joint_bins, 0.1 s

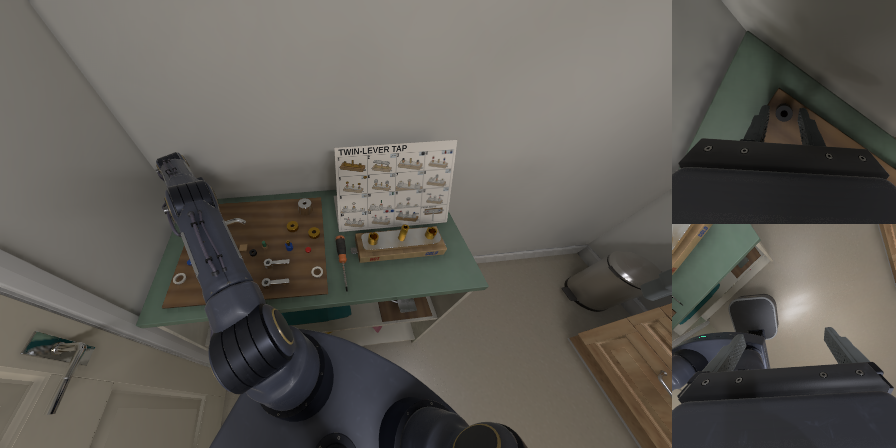R joints 28 -6 23 82 -18 101 -9, 331 -349 1287, 0 0 -100, 0 -100 0, 110. L joints 54 63 -24 25 13 66 -3, 391 788 889, 9 14 -99, 87 -49 1, 39. Torso joints 576. Base. Head 25 52. Camera 40 34 1583, 56 26 -79, 43 -90 0

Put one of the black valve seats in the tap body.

128 128 128 128 128 128 128 255 128 128 128 128 128 128 128 1 128 128 128 128 128 128
